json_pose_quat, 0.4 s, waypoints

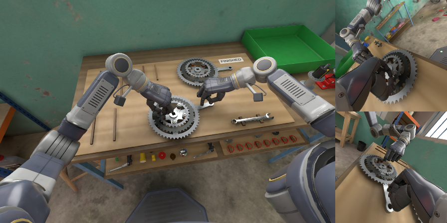R 456 -210 36, -1 34 -94, 22 92 33, 0, tips 21 44 81, 17 48 124, 6 44 74, -10 40 66, -23 39 60. L 434 -40 37, -2 -8 -100, 33 94 -8, 0, tips 17 -38 104, 20 -54 107, 6 -45 62, -10 -43 55, -22 -42 50. Base. Camera 104 -12 537, 55 -8 -83, -15 -99 0
{"right": {"position": [0.456, -0.210, 0.036], "rotation": [0.025, -0.108, -0.979, -0.170], "gripper": 0.000, "thumb": [0.021, 0.044, 0.081], "index": [0.017, 0.048, 0.124], "middle": [0.006, 0.044, 0.074], "ring": [-0.010, 0.040, 0.066], "little": [-0.023, 0.039, 0.060]}, "left": {"position": [0.434, -0.040, 0.037], "rotation": [0.003, -0.168, -0.985, 0.039], "gripper": 0.000, "thumb": [0.017, -0.038, 0.104], "index": [0.020, -0.054, 0.107], "middle": [0.006, -0.045, 0.062], "ring": [-0.010, -0.043, 0.055], "little": [-0.022, -0.042, 0.050]}, "base": [0.000, 0.000, 0.000]}

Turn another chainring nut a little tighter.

{"right": {"position": [0.456, -0.210, 0.024], "rotation": [0.028, -0.114, -0.978, -0.174], "index": [0.016, 0.052, 0.126], "middle": [0.006, 0.044, 0.075], "little": [-0.022, 0.039, 0.060]}, "left": {"position": [0.433, -0.041, 0.037], "rotation": [0.004, -0.162, -0.986, 0.035], "thumb": [0.022, -0.064, 0.086], "index": [0.025, -0.031, 0.088], "middle": [0.006, -0.044, 0.063], "ring": [-0.010, -0.043, 0.057], "little": [-0.021, -0.041, 0.052]}}
